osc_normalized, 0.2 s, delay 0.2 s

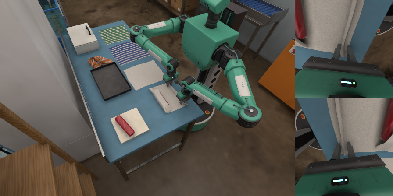R 368 49 13, 0 0 -100, 100 1 0, 21. L 372 237 13, 0 -1 -100, -100 0 0, 21. Base. Camera 909 715 967, -27 -53 -80, -88 47 -1

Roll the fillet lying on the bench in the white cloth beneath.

[0.014, 0.001, 0.000, 0.000, 0.000, 0.000, 0.77, 0.012, 0.006, 0.000, 0.012, -0.001, 0.001, 0.76, 0.000, 0.000, 0.000]
